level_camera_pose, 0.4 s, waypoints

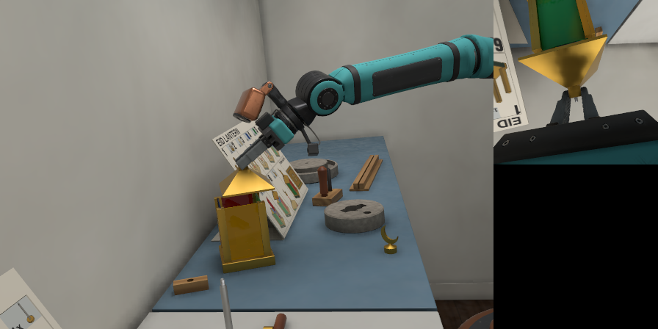R -38 218 1036, -82 56 -9, 10 0 -99, 21. Camera 445, -3 21 98, 99 13 0
R491554509418556491510500401021

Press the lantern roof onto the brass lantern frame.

R486558509418556491511500401000
